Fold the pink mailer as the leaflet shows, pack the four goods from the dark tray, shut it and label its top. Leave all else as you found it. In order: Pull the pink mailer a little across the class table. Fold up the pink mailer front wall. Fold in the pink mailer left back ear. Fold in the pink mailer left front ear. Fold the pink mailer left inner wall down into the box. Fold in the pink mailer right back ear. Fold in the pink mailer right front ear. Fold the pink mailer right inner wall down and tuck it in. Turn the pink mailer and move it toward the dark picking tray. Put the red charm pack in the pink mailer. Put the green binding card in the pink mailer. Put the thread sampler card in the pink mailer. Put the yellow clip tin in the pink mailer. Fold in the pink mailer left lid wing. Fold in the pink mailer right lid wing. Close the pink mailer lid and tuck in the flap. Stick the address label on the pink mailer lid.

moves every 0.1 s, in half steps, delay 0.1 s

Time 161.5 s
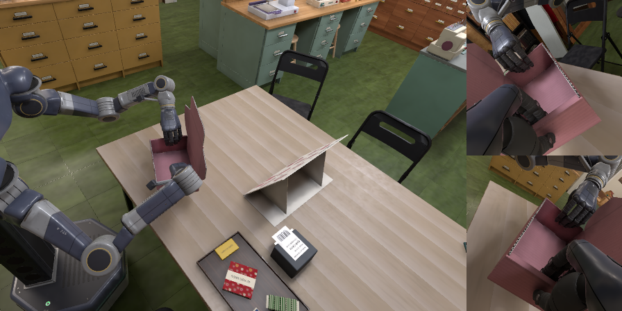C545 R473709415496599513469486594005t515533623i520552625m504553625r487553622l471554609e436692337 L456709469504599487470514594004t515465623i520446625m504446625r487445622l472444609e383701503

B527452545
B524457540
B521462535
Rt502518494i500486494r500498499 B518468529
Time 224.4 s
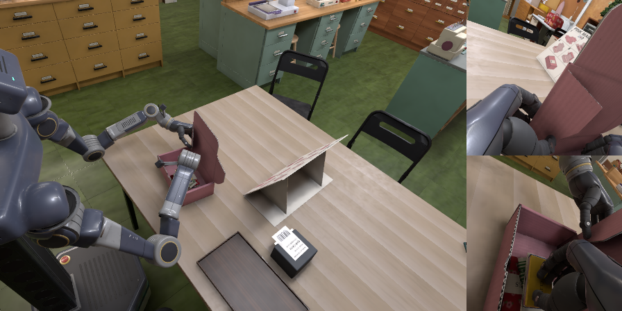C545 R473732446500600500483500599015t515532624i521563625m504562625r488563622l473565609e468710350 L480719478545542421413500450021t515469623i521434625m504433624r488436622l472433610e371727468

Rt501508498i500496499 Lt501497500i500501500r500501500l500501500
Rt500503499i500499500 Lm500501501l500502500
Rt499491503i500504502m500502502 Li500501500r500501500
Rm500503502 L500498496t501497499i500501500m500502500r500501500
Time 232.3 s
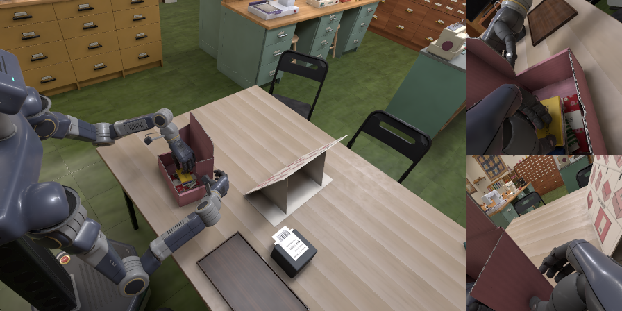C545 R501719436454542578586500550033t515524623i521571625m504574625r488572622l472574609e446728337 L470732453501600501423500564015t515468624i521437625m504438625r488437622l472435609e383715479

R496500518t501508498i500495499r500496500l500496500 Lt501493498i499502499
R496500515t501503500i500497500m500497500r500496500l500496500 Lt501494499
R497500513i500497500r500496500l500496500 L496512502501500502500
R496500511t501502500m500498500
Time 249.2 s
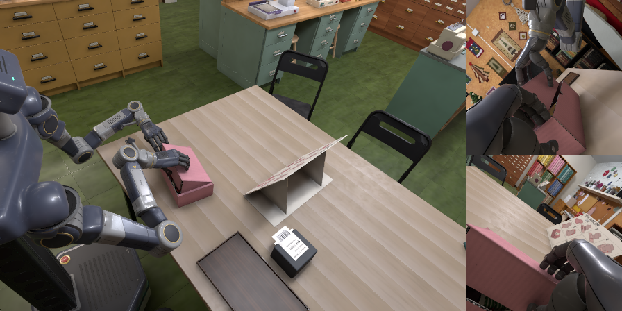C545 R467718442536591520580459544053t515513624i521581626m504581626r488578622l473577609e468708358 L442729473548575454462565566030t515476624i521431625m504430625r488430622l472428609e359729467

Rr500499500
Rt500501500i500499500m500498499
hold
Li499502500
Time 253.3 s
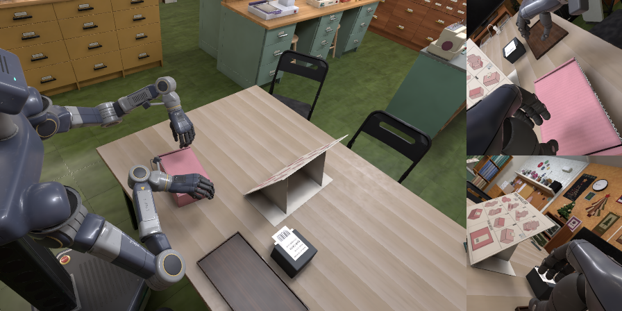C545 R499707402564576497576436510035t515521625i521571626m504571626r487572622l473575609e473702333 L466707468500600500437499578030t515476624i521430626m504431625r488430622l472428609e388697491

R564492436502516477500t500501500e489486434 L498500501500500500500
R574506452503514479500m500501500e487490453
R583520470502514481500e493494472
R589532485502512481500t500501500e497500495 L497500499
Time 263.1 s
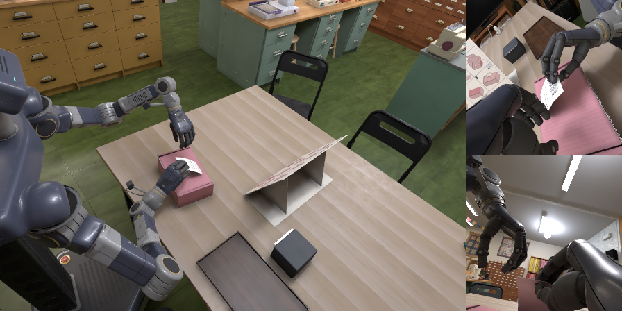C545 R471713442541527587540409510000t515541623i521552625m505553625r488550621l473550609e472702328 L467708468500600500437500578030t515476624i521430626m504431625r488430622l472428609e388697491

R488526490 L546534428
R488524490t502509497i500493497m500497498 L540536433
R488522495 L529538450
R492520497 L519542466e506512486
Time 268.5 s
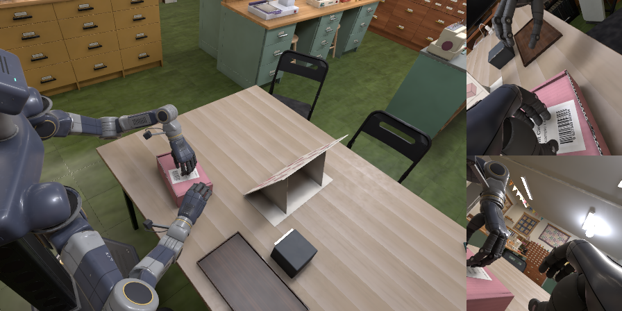C545 R491710405528558577520418554040t515519624i521574626m504574625r487575622l473576609e465653293 L470723445500600500436500577030t515476624i521431625m504430625r488430622l472428609e390708482

L467498483
L472512485
L482524491
L492528497
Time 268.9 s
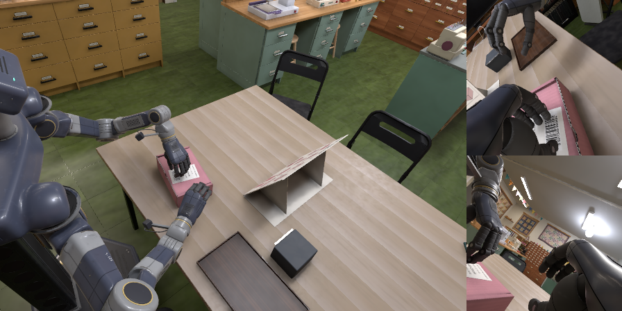C545 R491710405529557577520418554040t515519624i521574626m504574625r487575622l473576609e465653293 L464723441500600500436500577030t515476624i521431625m504430625r488430622l472428609e387711481

L496518500
hold
Li500499501
Lt501496500i499501500
Lt501492499i499504500m500502500
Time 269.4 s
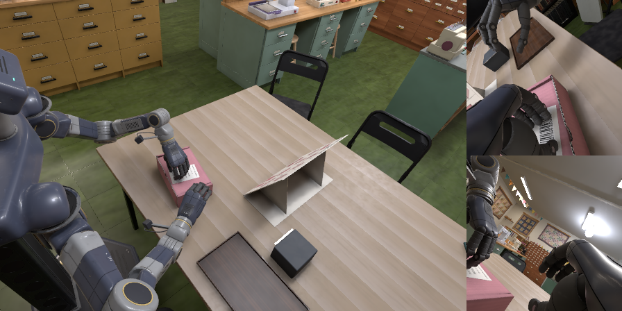C545 R491710405529557577520418554040t515519624i521574626m504574625r487575622l473576609e465653293 L463726441501600500436500577029t515476624i521431625m504431625r488430622l472428609e385713480

Lt501492499i500504499
L496500502t500508501i500494501m501495501r500495500l500495500
L492474511496496497500t499519501i500483500m500485501r500489500l500487500
L486446525494492492500t499523501i500476500m501482501r500484500l501486500e487490518
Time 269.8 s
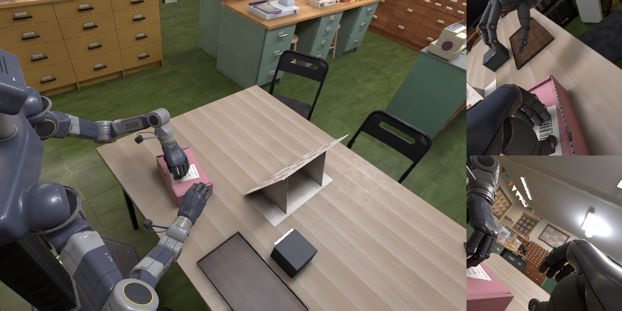C545 R491710405529557577520418554040t515519624i521574626m504574625r487575622l473576609e465653293 L463725441500600500436500577028t515473624i521430625m504429625r488428622l472425609e385713480

L474444551493490490500i500485499m500486499e470492524
L463456572491490491500t500508500i500495500m500494500r500493500
L459466583490490489500i500501500m500498500l500499500
L458472586490490489500i500502500l499499500
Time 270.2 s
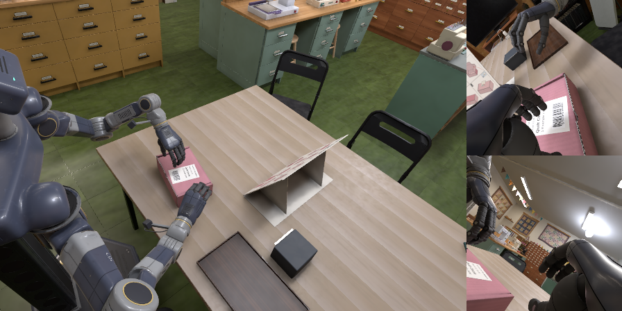C545 R491710405529557577520418554040t515519624i521574626m504574625r487575622l473576609e465653293 L458714454508599494431510571065t515493624i521412625m504413625r488413622l473413609e378712484

L459474583491490491500l499499500
L459474583494490492500l499498500
L461474582493490490500
L460474581491490491500e464496513
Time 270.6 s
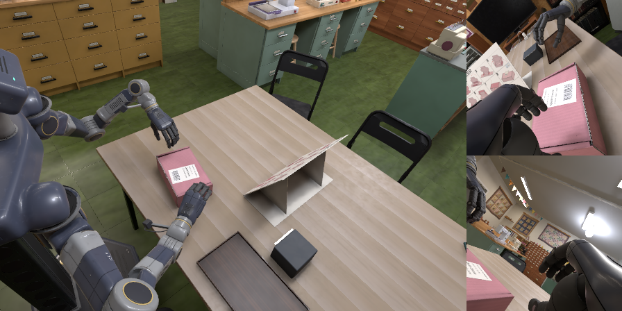C545 R491710405529557577520418554040t515519624i521574626m504574625r487575622l473576609e465653293 L449708472517598488427521565065t515493624i521413625m504413626r488413622l472411609e368714486

L458476581491490491500e467492514
L461476578494490492500
L477484547496494496500
hold
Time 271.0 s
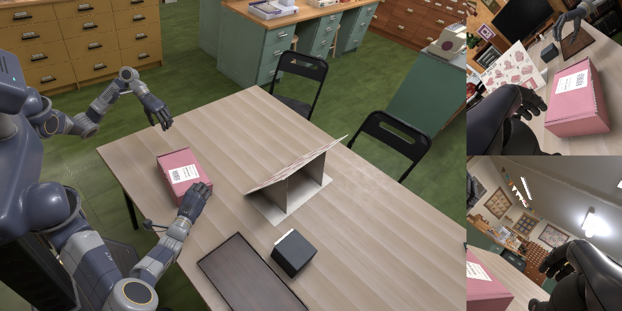C545 R491710405529557577520418554040t515519624i521574626m504574625r487575622l473576609e465653293 L441703489525595484424530558065t515493624i521413625m504413626r488413622l472411609e361713488

hold
hold
hold
hold
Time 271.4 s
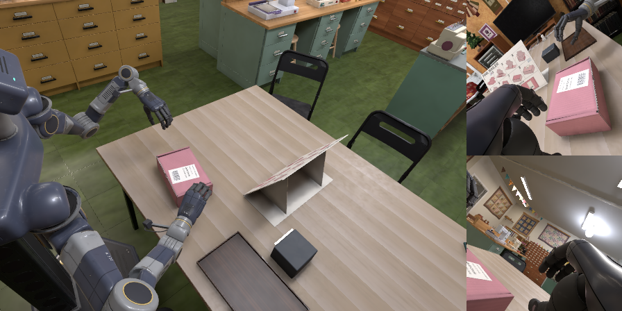C545 R491710405529557577520418554040t515519624i521574626m504574625r487575622l473576609e465653293 L441703490525595483424530558065t515493624i521413625m504413626r488413622l472411609e361713488

hold
hold
hold
hold
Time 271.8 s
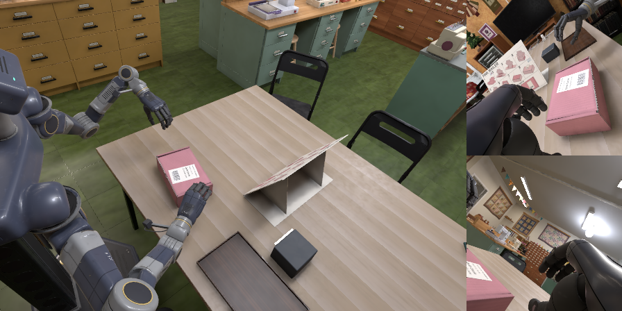C545 R491710405529557577520418554040t515519624i521574626m504574625r487575622l473576609e465653293 L441703490525595483424530558065t515493624i521413625m504413626r488413622l472411609e361713489

hold
hold
hold
hold
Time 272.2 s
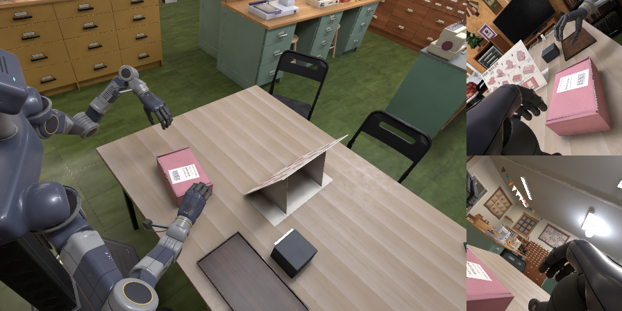C545 R491710405529557577520418554040t515519624i521574626m504574625r487575622l473576609e465653293 L441703490525595483424530558065t515493624i521413625m504413626r488413622l472411609e361713489

done
